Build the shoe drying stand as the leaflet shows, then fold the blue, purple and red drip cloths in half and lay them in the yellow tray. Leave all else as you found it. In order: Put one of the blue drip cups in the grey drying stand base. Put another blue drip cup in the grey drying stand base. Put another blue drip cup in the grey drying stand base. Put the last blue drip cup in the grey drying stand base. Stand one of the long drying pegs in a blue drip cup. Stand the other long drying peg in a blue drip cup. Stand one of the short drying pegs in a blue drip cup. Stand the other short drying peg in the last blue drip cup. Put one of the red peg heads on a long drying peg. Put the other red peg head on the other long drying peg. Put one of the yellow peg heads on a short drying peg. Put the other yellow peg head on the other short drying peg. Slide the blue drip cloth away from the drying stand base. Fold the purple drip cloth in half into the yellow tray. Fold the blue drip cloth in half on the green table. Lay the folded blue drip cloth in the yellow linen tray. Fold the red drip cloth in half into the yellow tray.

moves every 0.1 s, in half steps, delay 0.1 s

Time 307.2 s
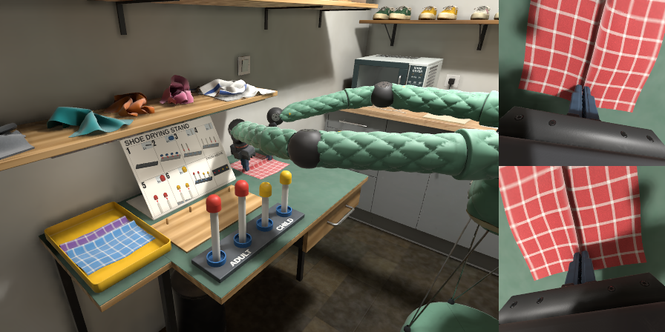C525 R527663620485597483425500566003e659580617 L499663590515597517575500434003e549587468

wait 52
R503502499502500501500
R503500499502500504500 L504498500501500503500
R505498499504500505500 L505494499502500504500
R505492499506500506500 L505488499504500505500
R504486498507500509500 L504482498507500509500
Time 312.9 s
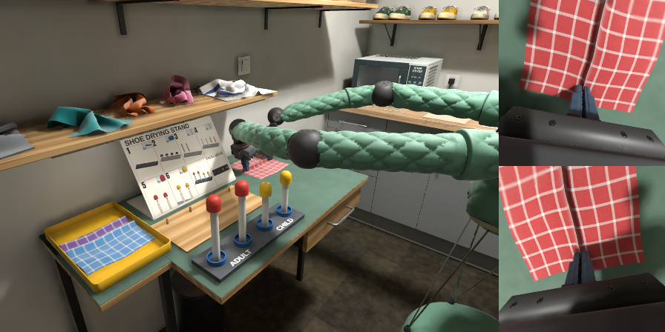C525 R527663620483597485425498566003e660578618 L500663590514597518575502434003e548586467

R505480499507500511500 L506478497509500512500
R505476499511500513500 L506474497511500513500e499492486
R506474497512500514500 L508472498512500514500
R509474496514500515500 L508472495514500515500
R509474493514500515500 L511476493514500515500
